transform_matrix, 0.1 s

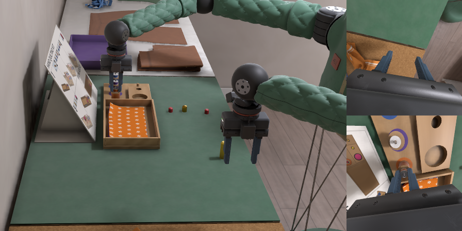R 864 -315 68, 0 0 -100, -99 12 0, 18. L 649 429 181, 0 0 -100, -99 11 0, 59. Camera 1134 1622 891, -22 -88 -43, -97 22 6
right matrix: -0.118 -0.993 -0.002 0.864 -0.993 0.118 -0.001 -0.315 0.002 0.001 -1.000 0.068; gripper: 0.018
left matrix: -0.113 -0.994 0.001 0.649 -0.994 0.113 -0.004 0.429 0.004 -0.002 -1.000 0.181; gripper: 0.059

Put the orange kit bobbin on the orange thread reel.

right matrix: -0.118 -0.993 -0.001 0.864 -0.993 0.118 -0.001 -0.315 0.001 0.001 -1.000 0.068; gripper: 0.031
left matrix: -0.113 -0.994 0.002 0.649 -0.994 0.113 -0.004 0.429 0.004 -0.002 -1.000 0.182
